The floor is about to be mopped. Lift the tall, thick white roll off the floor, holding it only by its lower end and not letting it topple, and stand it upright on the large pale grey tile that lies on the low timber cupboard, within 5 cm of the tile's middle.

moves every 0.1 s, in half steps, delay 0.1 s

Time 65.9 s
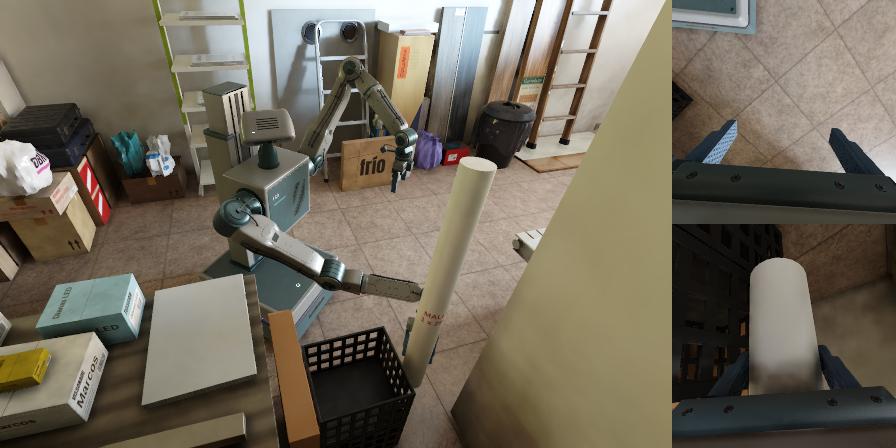C538 R577763410474556421595500469077e503729474 L575691574500600500547500588110e519590629

R499432502504500499500e503440497 L496440501e504446495
R499434502e504438495 L496440501e504446495
R497434501e504440495 L497440501e504446495
R497436501e503442499 L497444501e506448496
R499434502494500498500e501444503 L497444501e506448496
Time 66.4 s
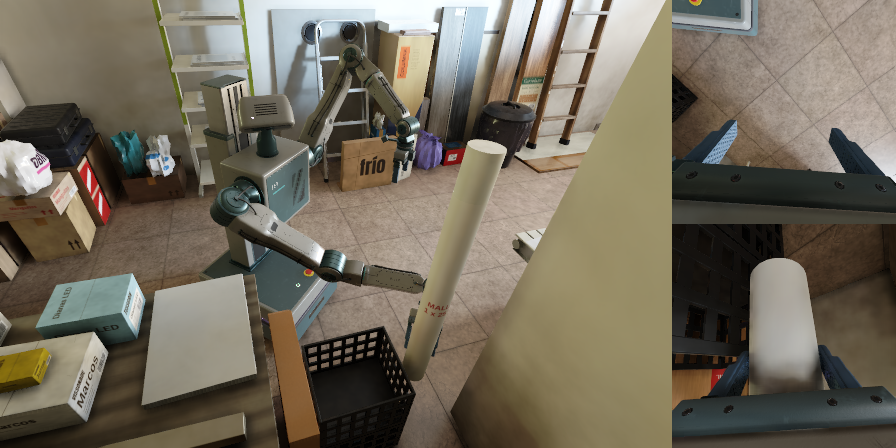C538 R577751410474558423595501468077e503717474 L575680574500600500547500588110e519578629

R499434504e503444503 L496444501e504448495
R499434504e504442501 L496442501e504446495
R497434503e503440497 L496442501e504446495
R497434501506500500500e504438495 L497440501e504446495
R497436501e504440495 L497442501e504446495
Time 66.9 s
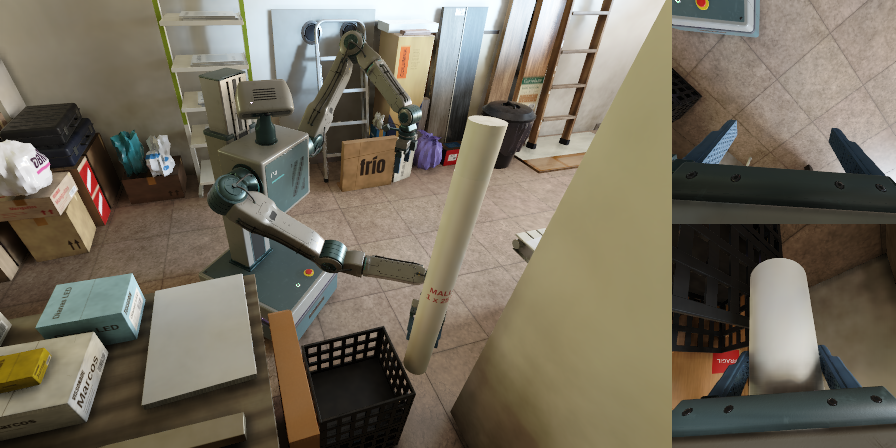C538 R577740411474555421595500469077e503706475 L575668574500600500547500588110e519566629

R499434502e503442497 L496444501e504448495
R499436504494500498500e504444501 L496444501e504448495
R499434504e503444503 L496444501e504448495
R499436504e502442501 L497444501e504448495
R497436501e503442497 L496444501e504448495
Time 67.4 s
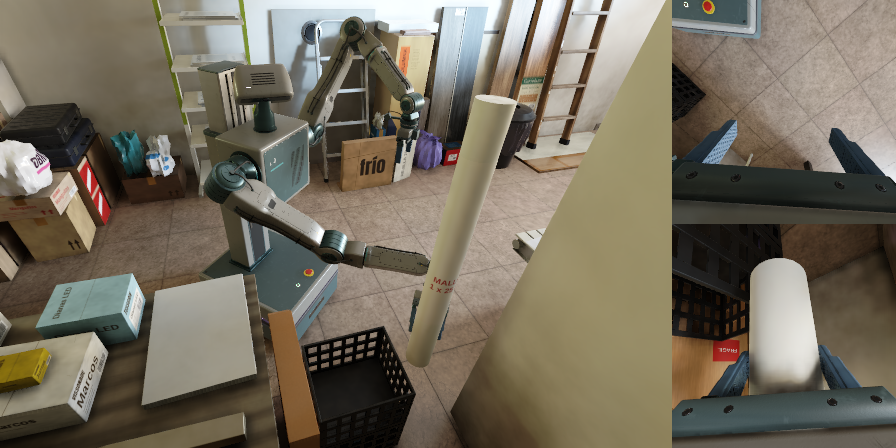C538 R577728410474555421595499468077e503695474 L575657574500600500547500588110e519555629

R497438501506500500500e504440495 L496444501e504448495
R497440501e504440495 L496448501e506450496
R497444501e503442497 L496452501e510452495
R499452504e503450499 L495462502e512458496
R499462504494500498500e502462501 L497470503e510468495
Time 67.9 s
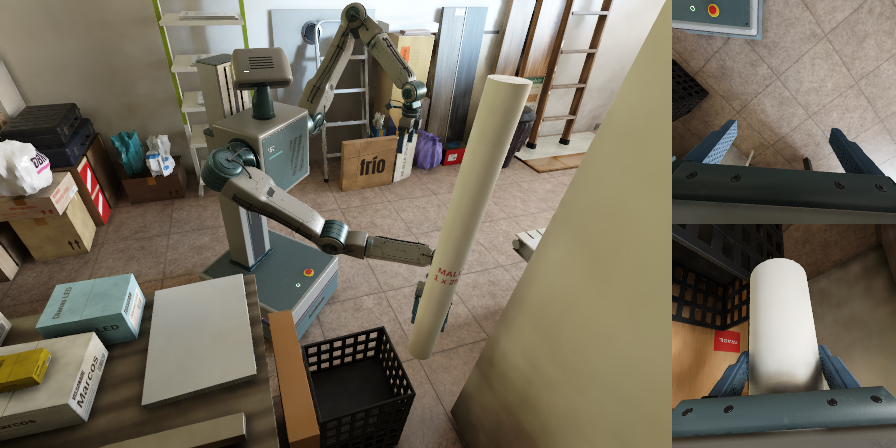C538 R577718410474558423595501468077e503683474 L575646574500600500548500588110e519544629

R498472506e503474499 L495478502e506480494
R497480503
R497484501504500499500
R497486501506500500500
hold
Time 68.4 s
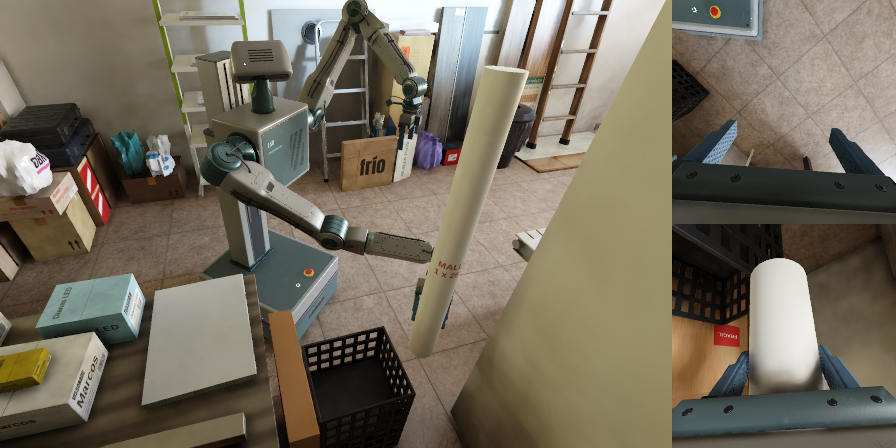C538 R577715411474556421595500468077e503679474 L575644574500600500547500588110e520540629

R497484501499500497500
R499486504494500498500
hold
R499484504 L497492501
R497478503e503484497 L496486501e505490493
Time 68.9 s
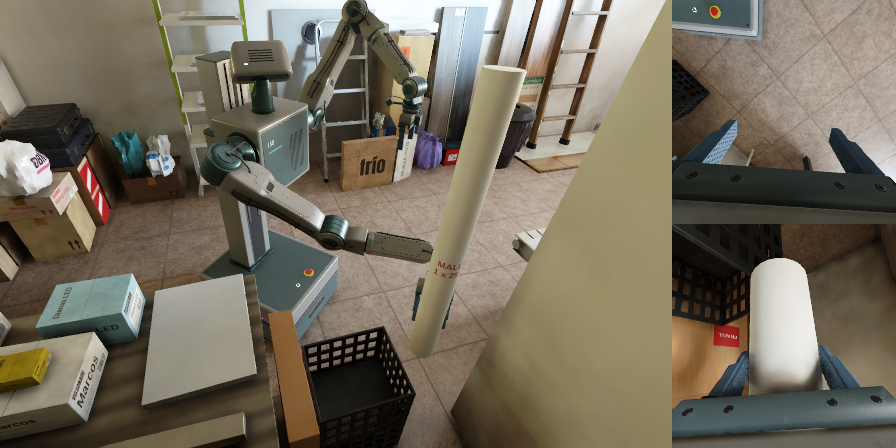C538 R577715411474555421595500468076e503678474 L575643574500600500547500588110e520540629

R497468501504500499500e503474497 L496476501e505480493
R497460501e504462495 L496466501e506470496
R497448501e503456497 L495458502e506462496
R497442503e502450501 L495450502e504454495
R497432503e503446503 L495442502e502448494
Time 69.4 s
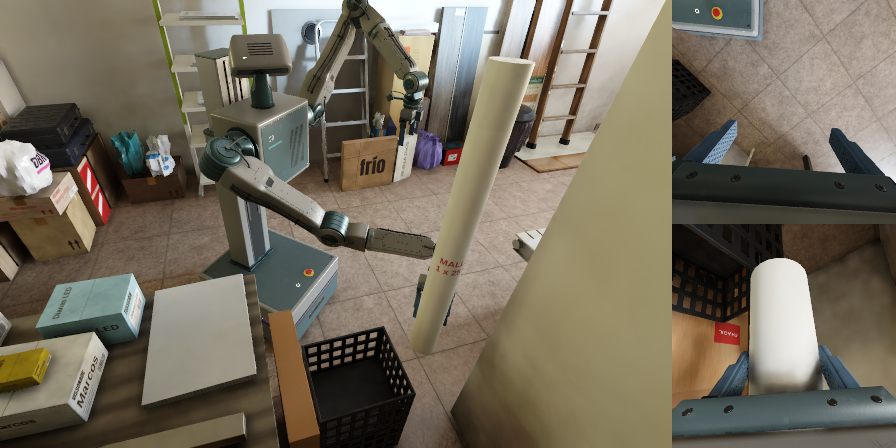C538 R577709410474557422595501468076e503674474 L575638574500600500547500588110e520535629

R496426505e504444501 L496434501e498444493
R497426503e504442499 L496434501e498444493
R497430503e505442498 L496436501e500446494
R497434501e503442497 L496442501e504448495
R497436501e503444499 L496444501e505448493
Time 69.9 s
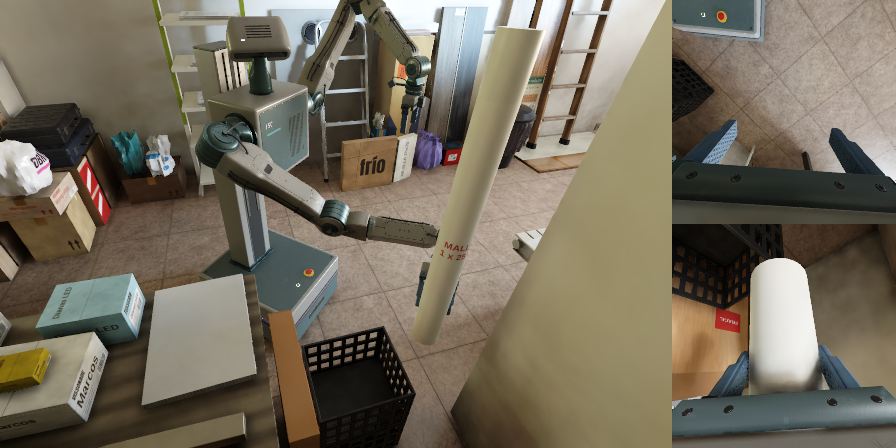C538 R577697410474557422595501468076e503663474 L575625574500600500547500588110e519524629

R497436503e502444501 L495444502e505448493
R497438503496500499500e504442499 L495446502e506448494
R497436503e505440498 L495444502e506448494
R497434503e506438496 L496444501e505446493
R497436503506500500500e506438496 L496444501e505446493
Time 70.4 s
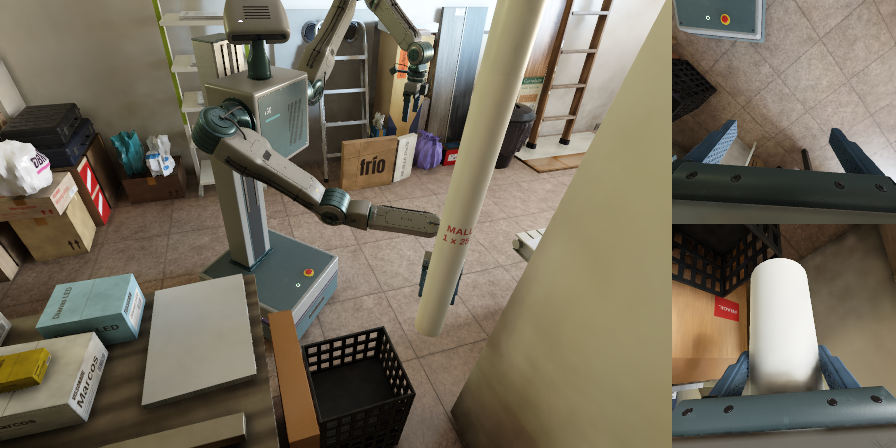C538 R577685410474555420595499468076e503652475 L575614574500600500547500588110e519513629

R497434503e506440496 L496442501e505446493
R497436501e505442498 L495442502e504448495
R497436503496500499500e504444501 L495444502e504450495
R497438503494500498500e502446501 L495446502e506450494
R496438505e502444501 L495448502e506448494
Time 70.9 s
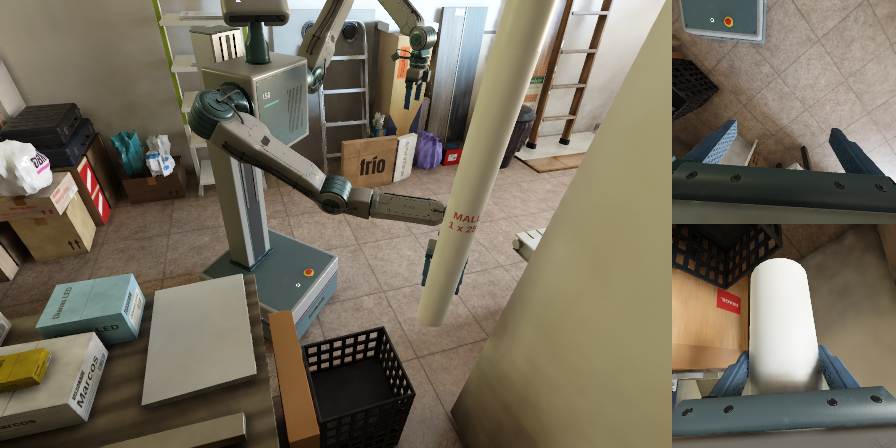C538 R577674410474557422595500468076e503641474 L575603574500600500547500588110e518501629

R497436503e505440498 L493444502e505446493
R497436503e506438496 L494444500e505446493
R497438501506500500500e506438494 L494444500e505448493
R496438501e504442495 L496446501e506450494
R497436503e503444499 L495444502e505450493
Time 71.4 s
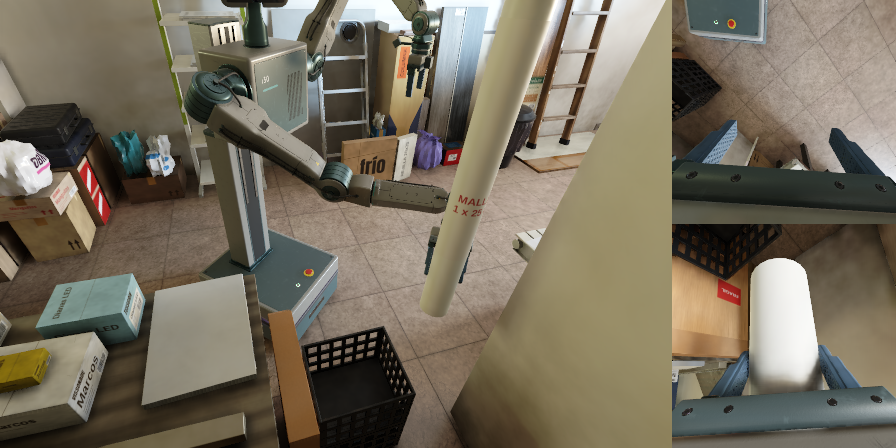C538 R577664411474557422595501468076e503630474 L575593574500600500547500588110e519490629

R496438505494500498500e501446503 L495446502e506450494
R496436505e504444501 L495444502e505448493
R494436504e504442499 L493444502e505448493
R495436502e506440496 L493444502e505448493
R497440503e506438494 L494446500e506448494
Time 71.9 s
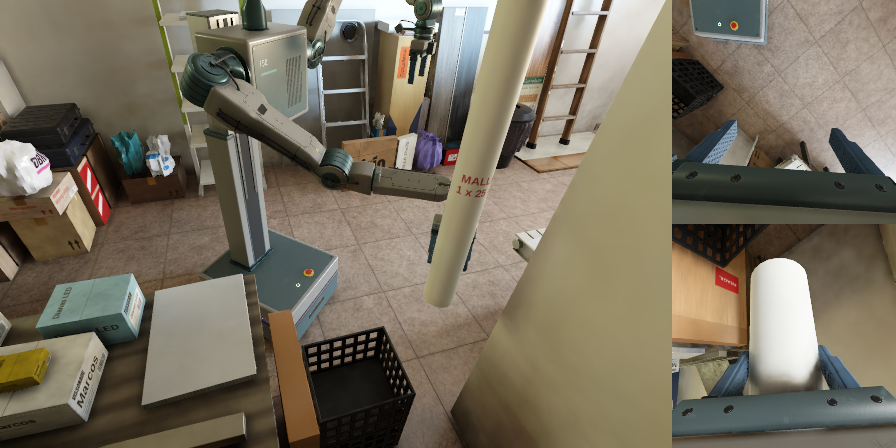C538 R577652411474554420595499468076e503619475 L575581574500600500547500588110e519479629

R497438501506500500500e506438494 L496446501e506448494
R497436501501500498500e505442498 L496446501e506448494
R497436503e504444499 L495446502e506450494
R494436504494500498500e502444501 L492446504e506450494
R494436504e504442499 L492444504e506448494
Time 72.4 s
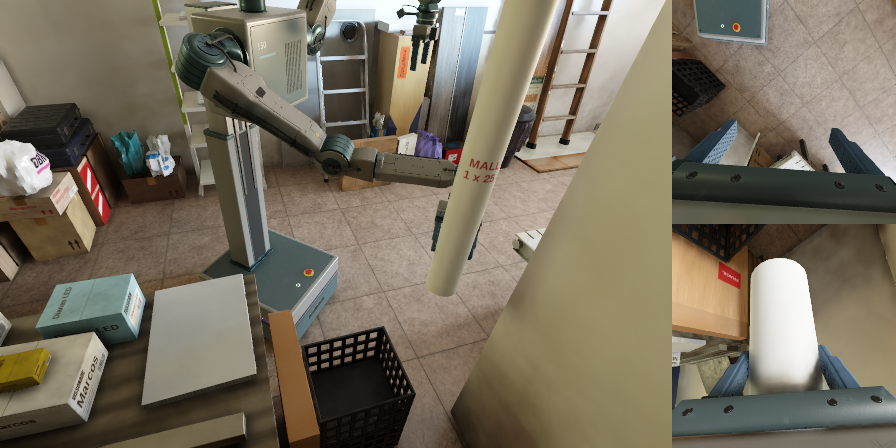C538 R578641410474557422595500468076e503608474 L575570574500600500547500588110e519468629

R494438504e506438496 L493444502e507446492
R497444503506500502500e507436492 L494450500e510448491
R497452503508500501500e507440492 L494458500e513454492
R496460501e505454493 L496468501e511466493
R496470501499500497500e503472497 L495478502e508478495
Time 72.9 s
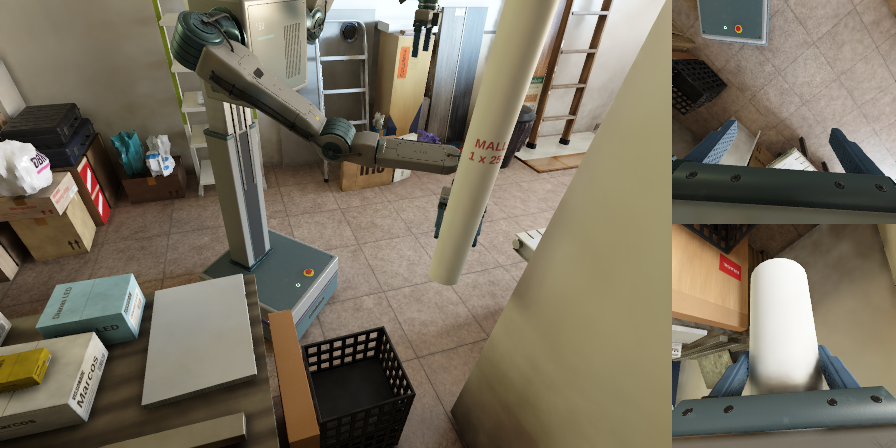C538 R578631411473558423595501468076e503596474 L575560574500600500548500588110e519457629

R495478502
hold
hold
L493492502
hold
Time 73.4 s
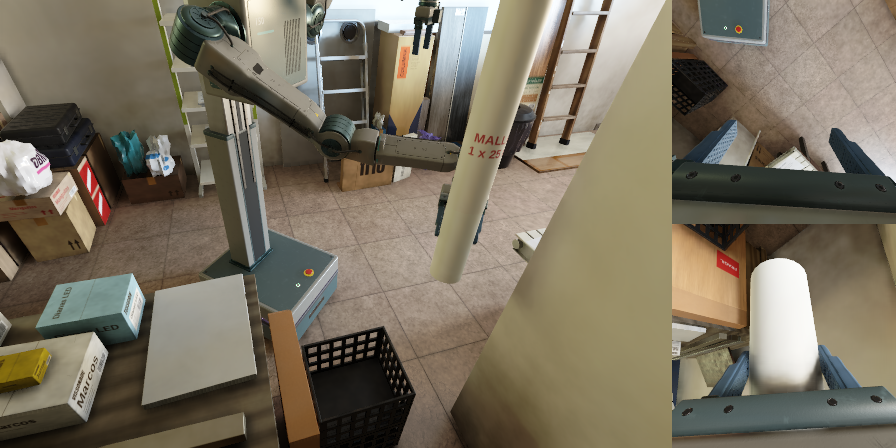C538 R577630411474555421595500468076e503594475 L575559574500600500547500588110e520455629

R496488501504500499500
R496486501501500498500
hold
R494482504494500498500 L494496504
R489480502 L494496504
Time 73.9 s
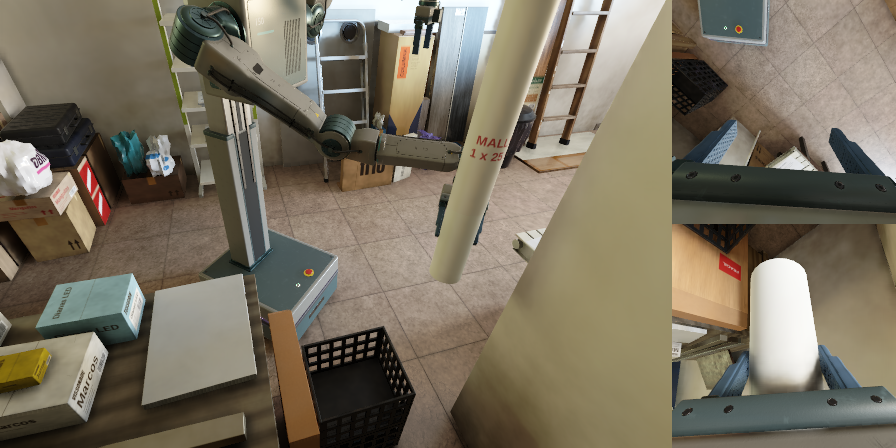C538 R578630410474557422595500468076e503594474 L575558574500600500548500588110e519455629

R480480497
R468480488
R456482482
R439482474503500499500
R424482468
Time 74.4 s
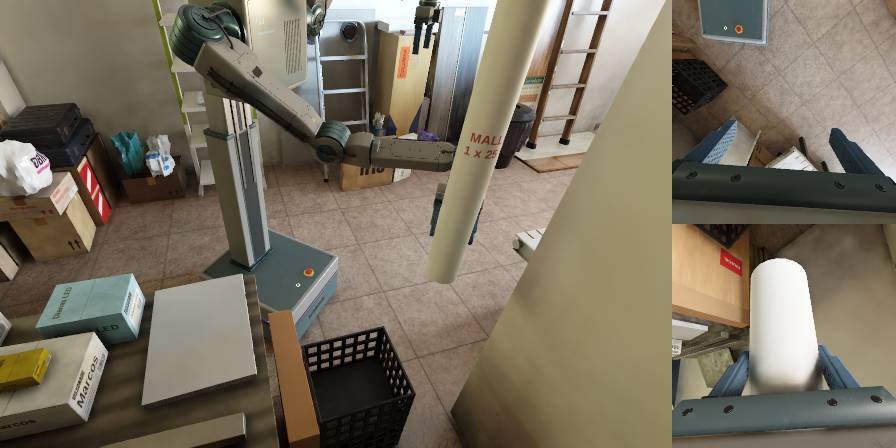C538 R573628408474557422595501469076e500599475 L575559574500600500547500588110e520455629

R409482463
R398482459
R388482456
R381486453496502499500
R375488451
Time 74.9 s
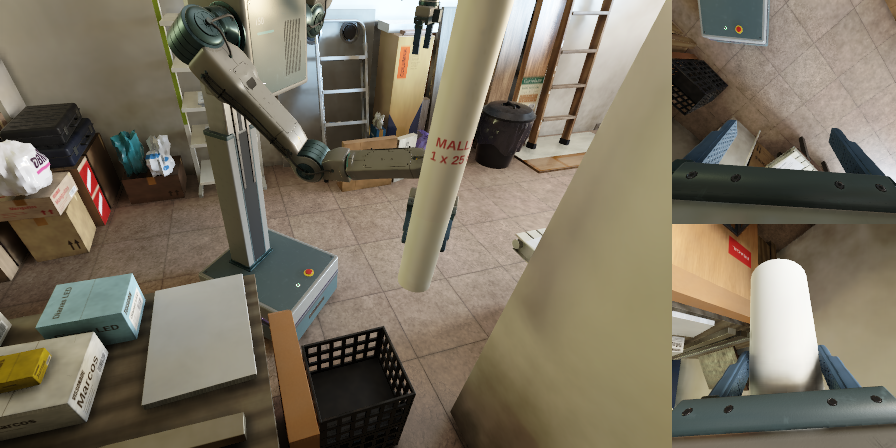C538 R553627399474558422595501469076e486614476 L575558574500600500547500588110e520455629

R373490452
R372490454
R371492456
R371492458
R370492460
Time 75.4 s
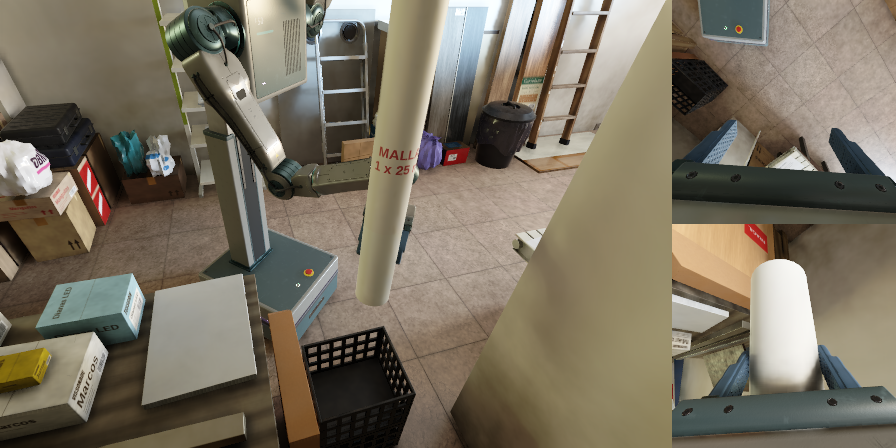C538 R529628390474558423595500468076e467627472 L575558574500600500547500588110e520455629

R369494463496502501490
R368494465
R369496468
R369496470497500501500
R368496472
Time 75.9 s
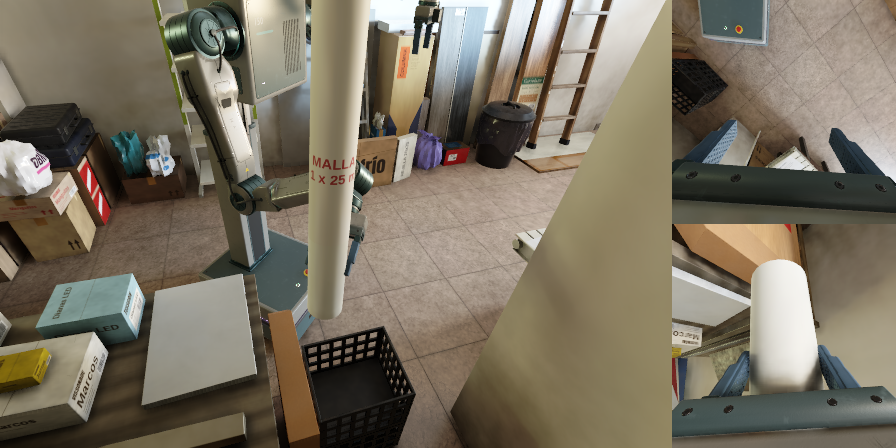C538 R498629381474557422595499468075e442635462 L575558574500600500547500588110e520455629

R367496473
R368498478
R367498480
R368500484
R366498488
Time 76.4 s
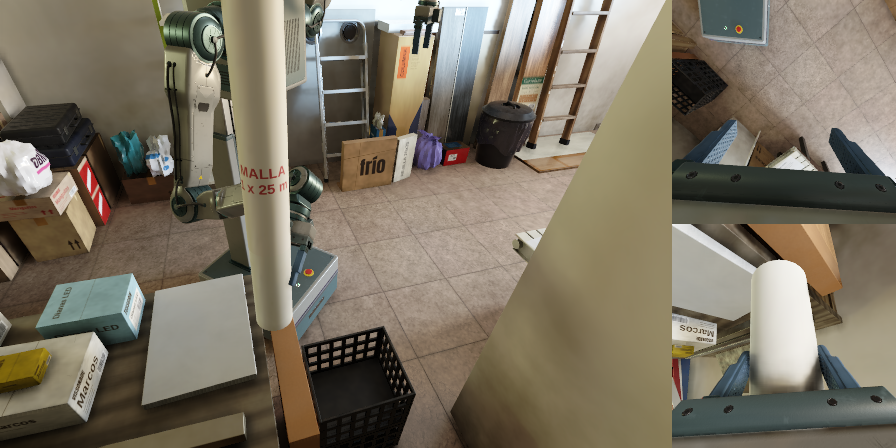C538 R470631375475557422595498469075e407633447 L575558574500600500547500588110e520455629

R370500494
R378498496
R394498500
R408498503
R423498506
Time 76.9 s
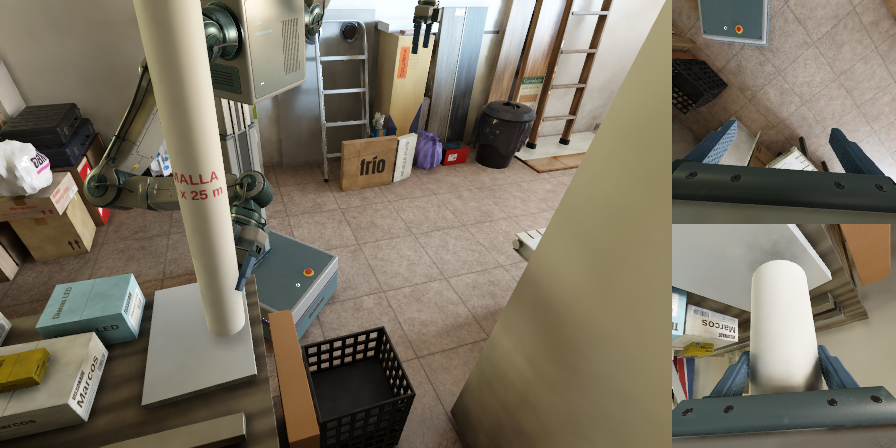C538 R446633373476557422595498469075e371612430 L574558573500600500547500588110e520455628

R434496506
R447494506
R455492507
R463492508
R472490507
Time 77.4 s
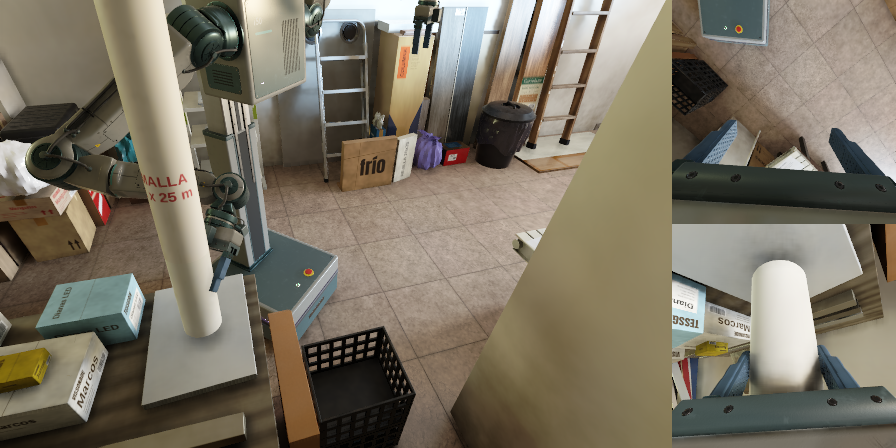C538 R432635373475557422595498469074e357589419 L574558573500600500547500588110e520455628

R481490506
R489490507
R494490506
hold
hold
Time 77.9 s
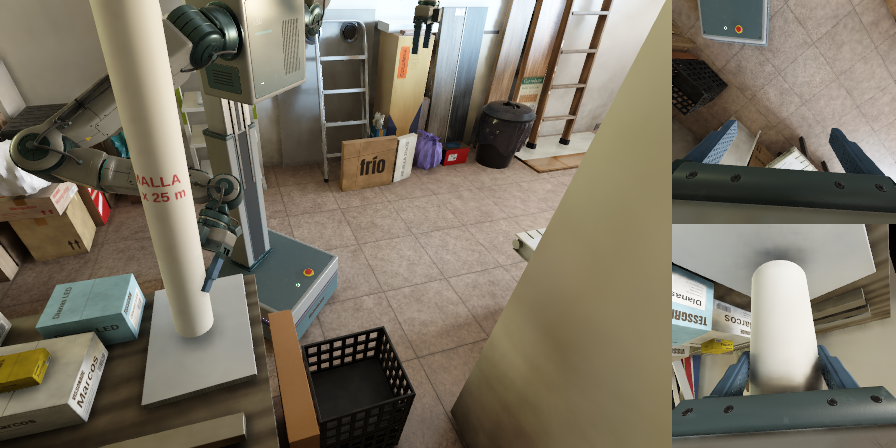C538 R428635373474556422595500468074e355583416 L574558573500600500547500588110e520455628

R499490508
hold
hold
R502490507503500499500
hold
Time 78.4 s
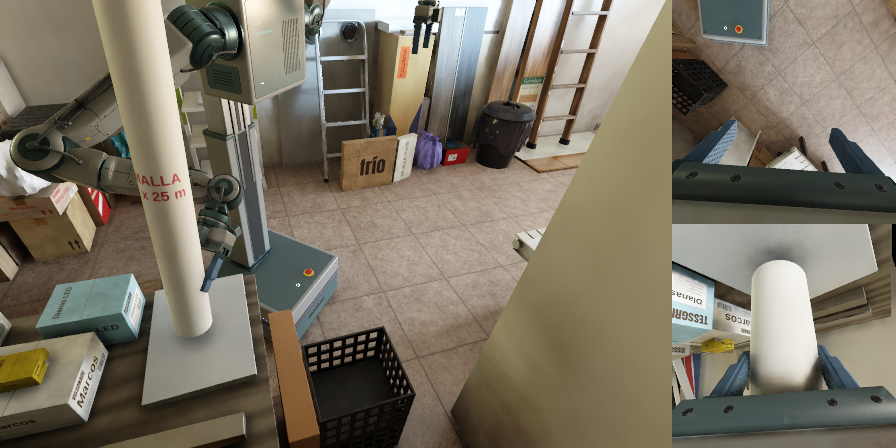C538 R428635373474555421595500468074e354583416 L574558573500600500547500588110e520455628

hold
hold
hold
hold
R502488511
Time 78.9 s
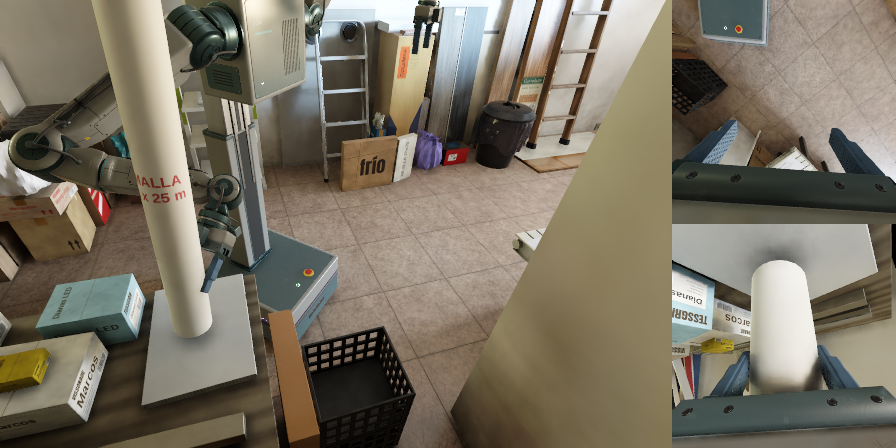C538 R428635373473556422595501468074e355582415 L574558573500600500547500588110e520455628

R503488514
hold
R501488509
R500488506499500504500
hold
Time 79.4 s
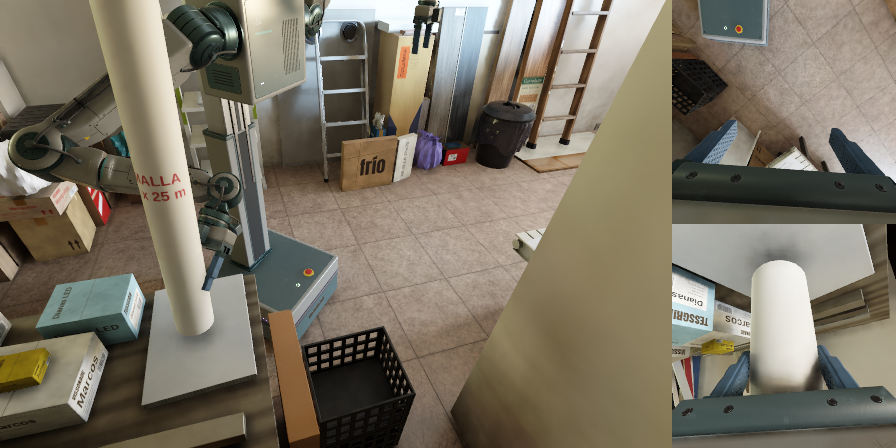C538 R428635374474557422595500468074e355582415 L574558573500600500547500588110e520455628

hold
R502490507501500496500
hold
R500490506
R499490508
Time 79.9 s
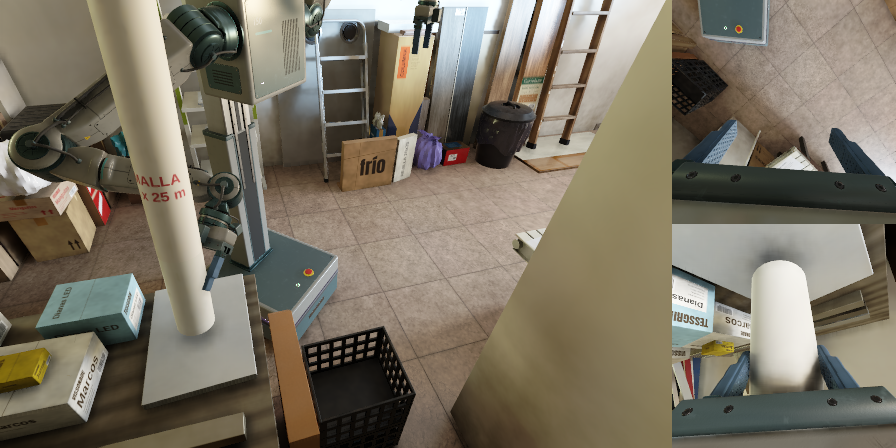C538 R429635374475558422595499468074e355582415 L574558573500600500547500588110e520455628

R499494508501500503500
R501496509503500499500
R503498510506500494500
R503498510507500492500
R502496507506500496500
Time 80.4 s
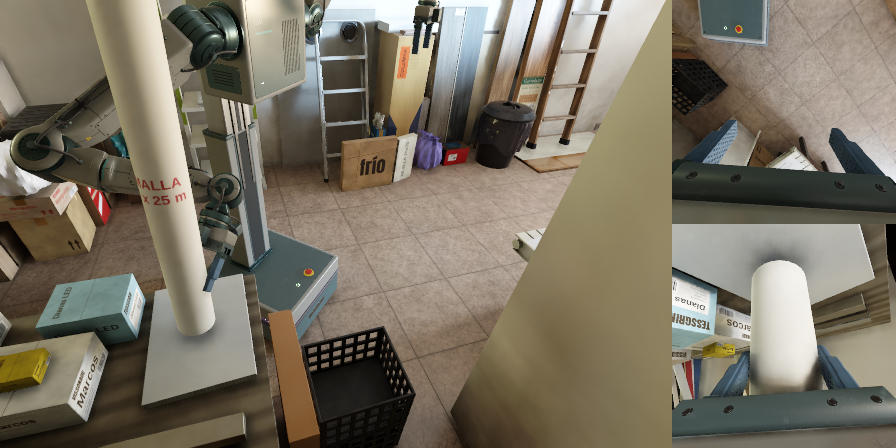C538 R429636375475560424595499468074e355583416 L574558574500600500547500588110e520455628

R497496508
R499496508503500503500
R499496508
R501498509
R502500507
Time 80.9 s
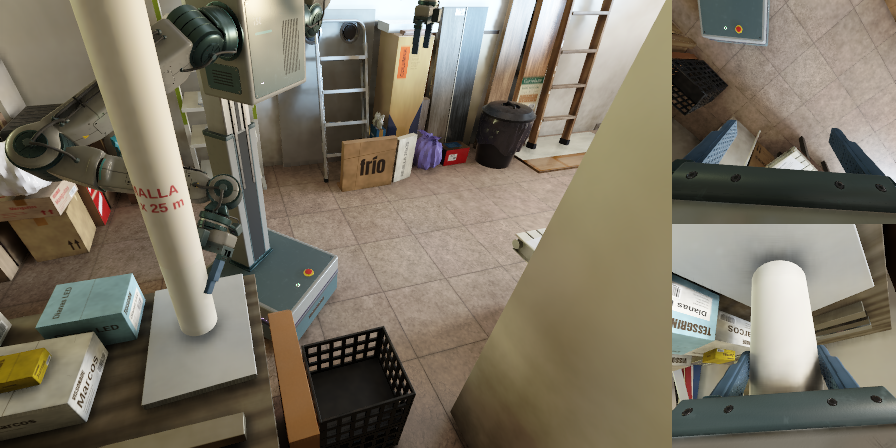C538 R429638375474563426595501468074e355581414 L574558573500600500547500588110e520455628

R502502507
R500502506
R499504508
R500504506
R500502506
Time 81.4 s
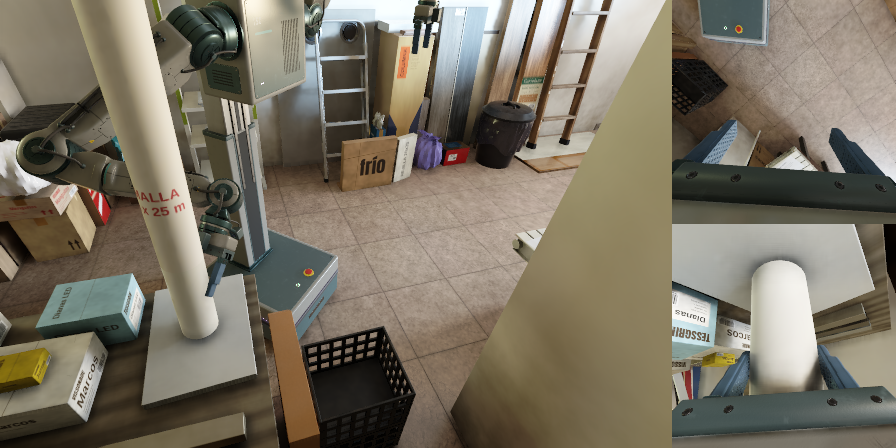C538 R429641375475562425595499468074e354586419 L574558573500600500547500588110e520455628

R500502506
R500502506
R500502506
R500488506
hold
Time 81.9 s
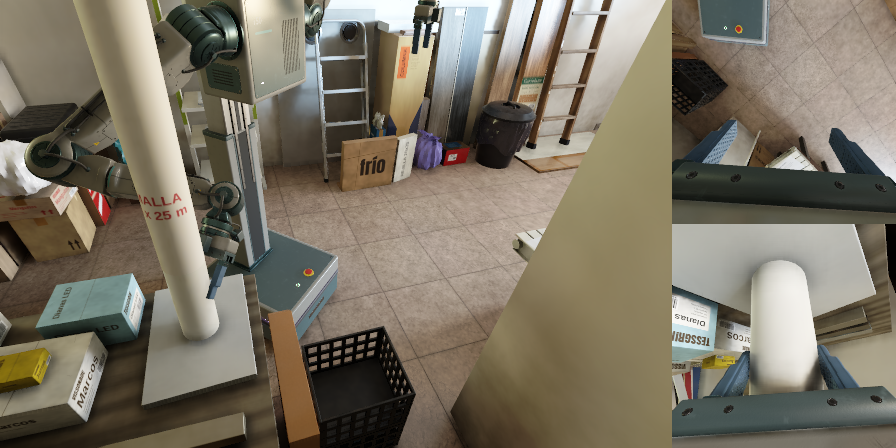C538 R429643375475561425595500468074e354590421 L574558574500600500547500588110e520455628

hold
hold
hold
hold
hold
